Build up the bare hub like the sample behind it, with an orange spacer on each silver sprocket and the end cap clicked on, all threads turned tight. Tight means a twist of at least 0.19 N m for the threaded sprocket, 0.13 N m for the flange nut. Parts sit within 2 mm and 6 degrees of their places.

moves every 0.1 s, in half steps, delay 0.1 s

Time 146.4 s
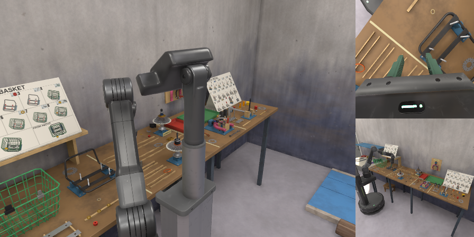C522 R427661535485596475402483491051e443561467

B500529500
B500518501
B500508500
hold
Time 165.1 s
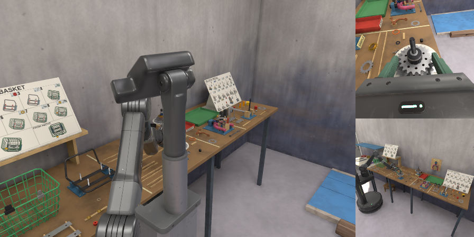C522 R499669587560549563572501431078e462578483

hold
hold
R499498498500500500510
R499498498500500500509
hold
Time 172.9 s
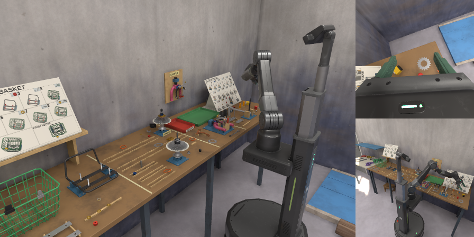C522 R679647803554570547557510419087e639569693

R451580475489522540500
R442594468482534555500
R443600465475540562500
R451596469473542561500
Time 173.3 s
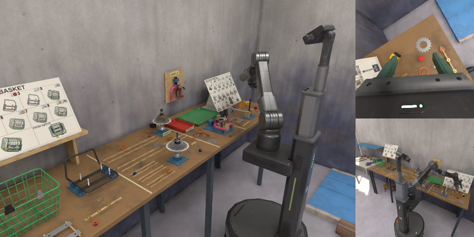C522 R668665797535589529535516408060e638575699

R461590474472540552500
R468584477474534541500
R479572484480524528500
R490554491487516517500
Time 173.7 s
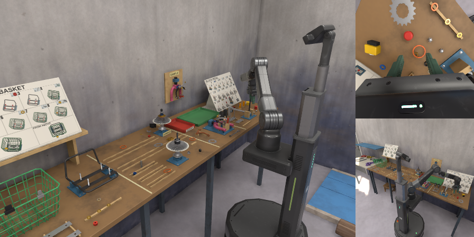C522 R660685793506600504504504400052e641586709

R498528494494508508500
R501508496499502503500
hold
hold
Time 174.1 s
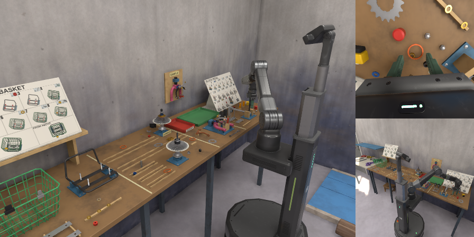C522 R659691792500600500499500400052e642589711

R507506495511512502500
R510514492521524505500
R508520493519520506500
R503524497512512504500
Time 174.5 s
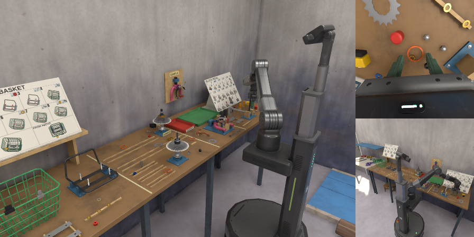C522 R660693791498600510488509401052e644585709

R500522500
R499512498
R499504498
R499500498500500500479
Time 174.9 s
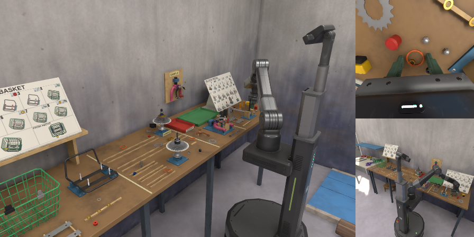C522 R660697791497599513484513402051e644586709

hold
hold
hold
hold
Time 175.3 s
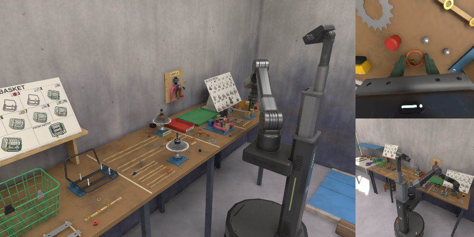C522 R660697792497599513484512402042e644586710

hold
R499492496
R499484496
R496466495
R490452491
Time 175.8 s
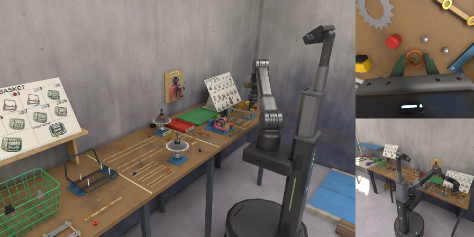C522 R660694791497599513484512402042e644584708

R475440477
R459434464499502498500
R439432449497504499500
R426436435
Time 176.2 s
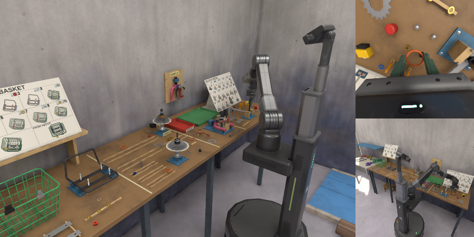C522 R651681784498599513483512402042e639574698

R421444428497502499500
R422452426497504499500
R419460421498506501500
R416462415498506501500
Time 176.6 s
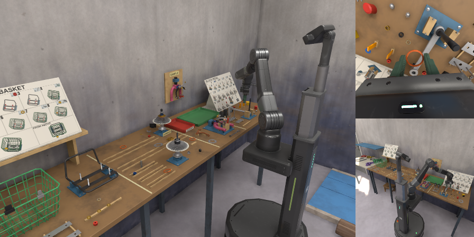C522 R633670768499599512480511403042e632562683

R415466411496504499500
R414468410496504499500
R414472410496506499500
R414474408496506499500
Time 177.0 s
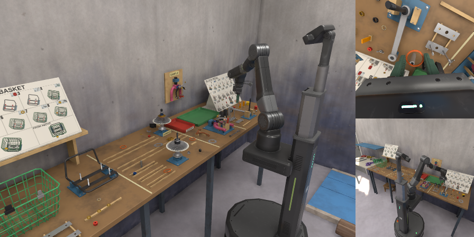C522 R615663749500600509476509403042e626554667

R415476405496506499500
R417476404497506499500
R417478404497506499500
R416480403496506499500
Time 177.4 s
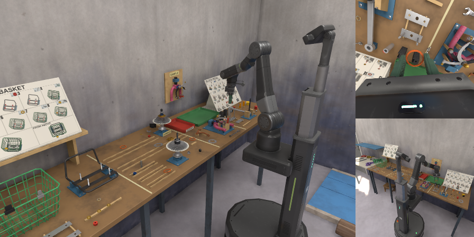C522 R596658728502600507472508404042e624549652

R418482402496506499500
R420484401496506499500
R419486399496508499500
R419486399496508499500
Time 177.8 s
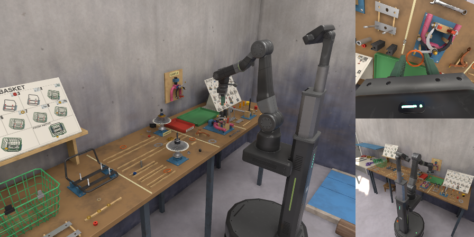C522 R579655706504600505467506406042e623547641

R421488399495506498500
R421488399495506498500
R421488399496506499500
R423490398496506499500
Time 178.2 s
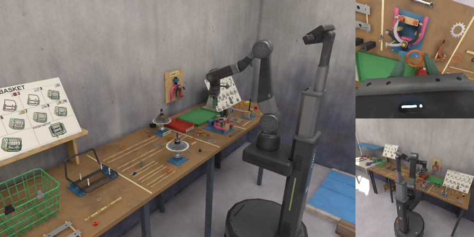C522 R562652684506600503462505407042e621547634

R425490397496506499500
R424492395496506499500
R424492395496506499500
R426492395496506499500
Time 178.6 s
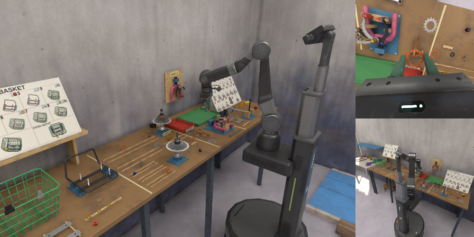C522 R546650661507600500458503409042e616548629

R426494395496506499500
R426494395496506499500
R427496392496506499500
R429496392496504499500
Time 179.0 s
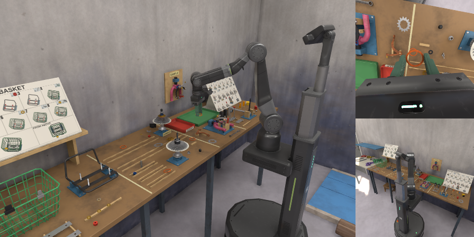C522 R530649638509600498454502411042e607550624

R429496392497504499500
R430498393497504499500
R431500391496504499500
R434500392
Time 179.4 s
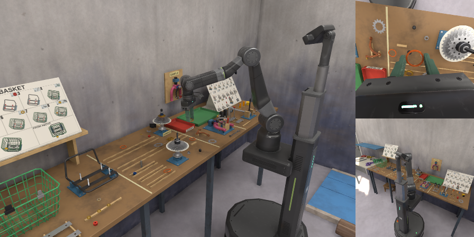C522 R515649614510599496451501413042e595555615

R440500398498502501500
R445502405
R454502419
R464504436
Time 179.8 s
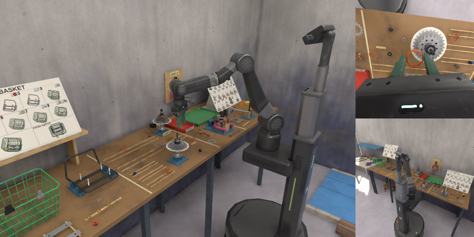C522 R503649593510599496451501413042e585562606

R478510457
R489518474
R497532491
R499544498
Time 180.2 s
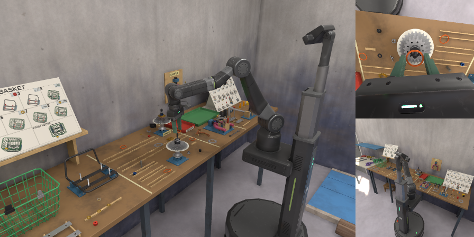C522 R499654587510599495451501413042e581566602

R503548501
R503542501
R503524501
R503506501
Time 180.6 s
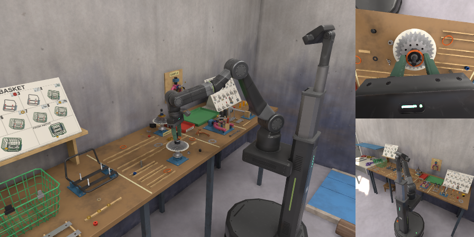C522 R499663587510599495451501413042e578568602

hold
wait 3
R503498503
hold
hold
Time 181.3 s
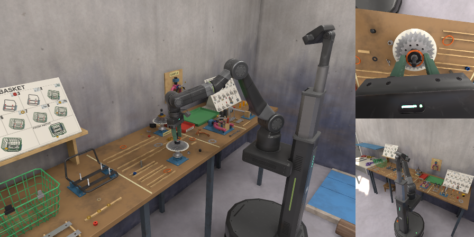C522 R499663587510599495451501413042e578568602

hold
R503502501
R503506501503500501500
R503508501
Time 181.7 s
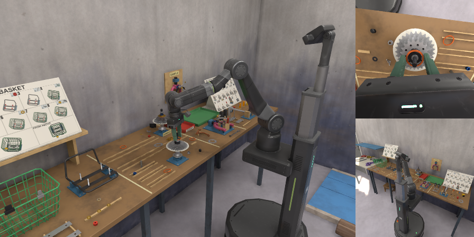C522 R499664587509599496451501413042e578568602

R503510501
R503510501
R500510500
R502510499
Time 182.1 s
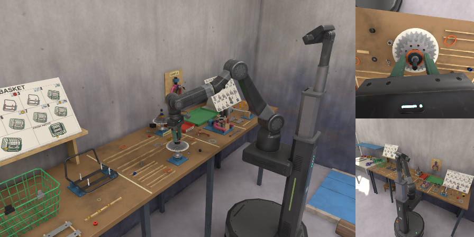C522 R499666587509600497451502413042e577569601

R502510499
R503510501
R503510501
R503512501
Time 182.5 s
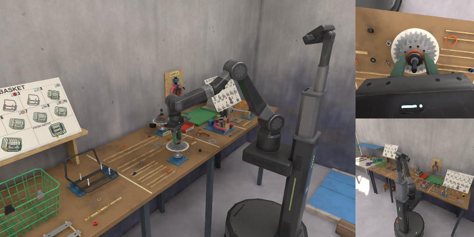C522 R499668587509600496451501413042e577569601

R501514502
R503506501
hold
R503502501
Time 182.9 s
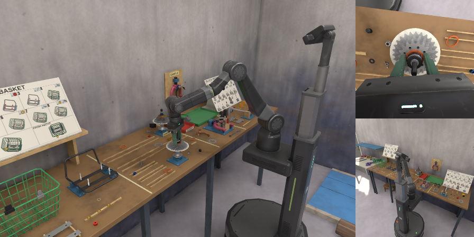C522 R499670587509600496451501413042e576570601

hold
hold
R503500501500500500510
R503500501500500500509
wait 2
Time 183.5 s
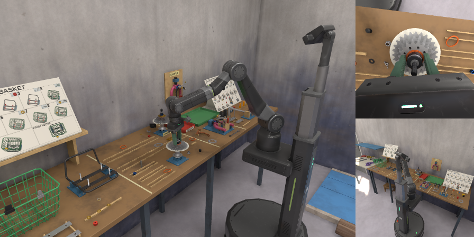C522 R499670587509600496451501413050e576570601

hold
hold
R500484500
R500458500
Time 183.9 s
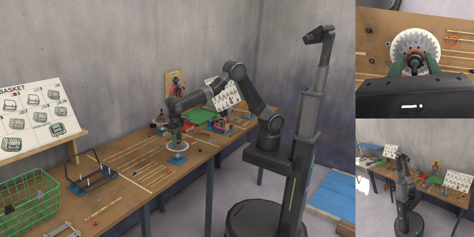C522 R499670587509600496451501413051e576570601

R503432501
R504416501
R506426504
R512454509
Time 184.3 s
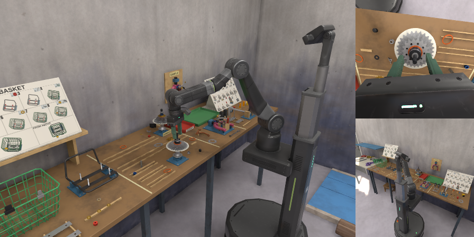C522 R499655587509600496451501413051e581565603

R532480525500500500531
R559492547
R581498567
R594502579
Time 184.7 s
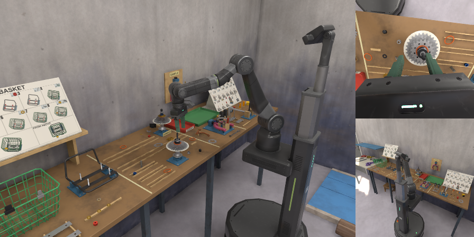C522 R508651595509600496451501413051e591558608

R597504582
R598506584
R597506586
R595506587
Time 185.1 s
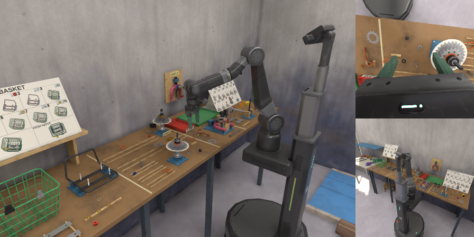C522 R529653613509600496451501413082e608550617

R595508587501500502500
R593510588
R593508588
R591510588502500499500
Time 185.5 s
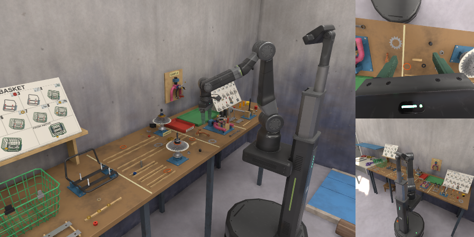C522 R550655632507600496451500413082e624546623

R590510591503500501500
R590510591
R590510591503502501500
R588512592
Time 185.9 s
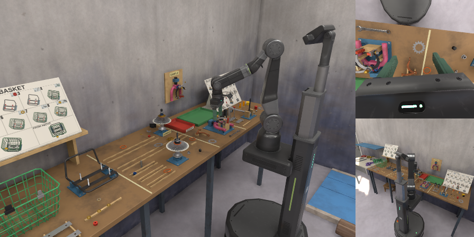C522 R569657651506600496450500413082e636544625

R587512594
R585512595
R585510595504500501500
R586512597
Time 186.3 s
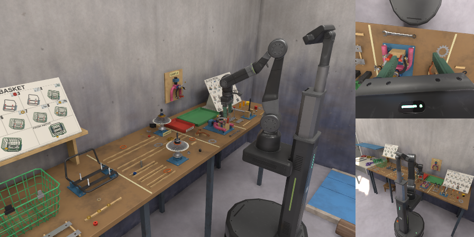C522 R588660672505600496450500414082e640544625

R584512597
R582514598502500499500
R582514598503500501500
R583514600
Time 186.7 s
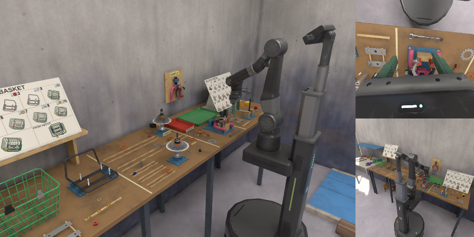C522 R607663692504600497450500414082e636545632

R583514600
R581514603502502499500
R579516603
R579516603503500501500
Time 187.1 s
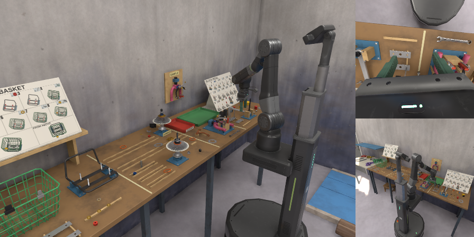C522 R625666714503600498449499414082e633547648

R579516601
R579516601
R577518602502500499500
R574518601
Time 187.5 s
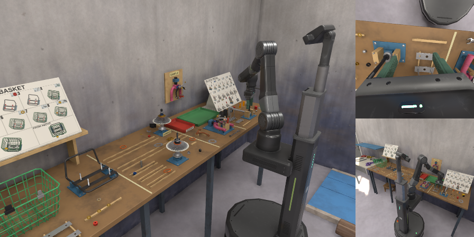C522 R642670735502600498449499414082e636553667

R572518600
R572518601503500501500
R572520601
R572522601
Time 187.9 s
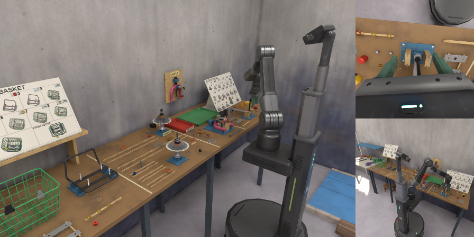C522 R658674757501600499449499414082e643564686

R571522602502502499500
R569524603
R566526602
R565528600503500501500
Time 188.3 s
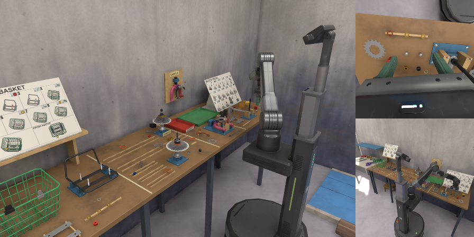C522 R673679780500600499448499414082e650580704

R558530592
R549530578
R537530561
R524532542
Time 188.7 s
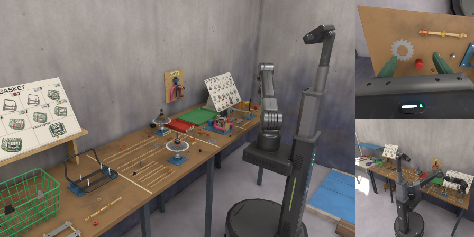C522 R686686799500600499448499414082e657600717

R513526525
R505512509
hold
hold
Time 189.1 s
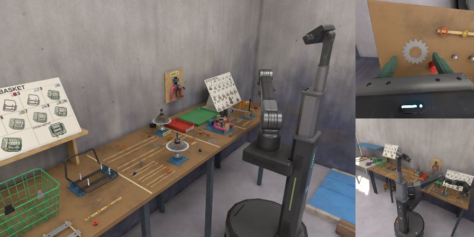C522 R688691804500600499448499414082e658606720

hold
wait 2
R499498496
R498498494
hold
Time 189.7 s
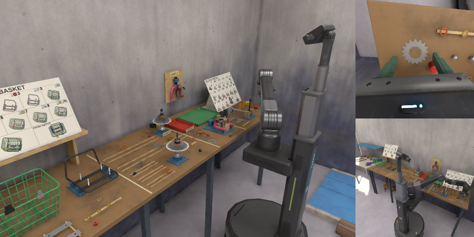C522 R688691804500600500448500414082e658605720

hold
hold
R499512498
R499528498
R499532498
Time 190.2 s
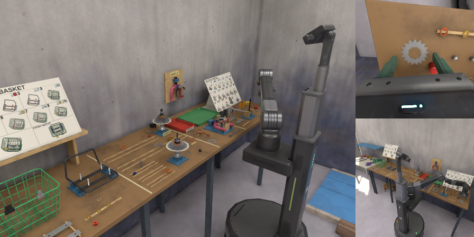C522 R688694804500600499448499414082e658607721

R501524497
R501516497
R501510496
hold
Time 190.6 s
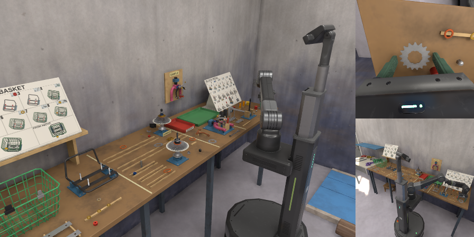C522 R688699804500600500448500414082e658609722

R499500498
hold
R499500498500500500478
hold
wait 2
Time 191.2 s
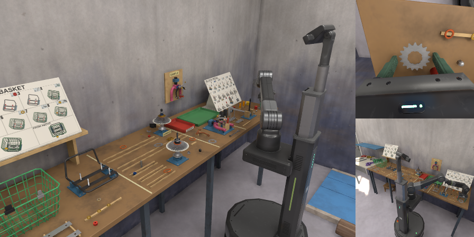C522 R688699804500600500448500414070e658609722

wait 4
R499494496
R499484496
R499466496
R498448494
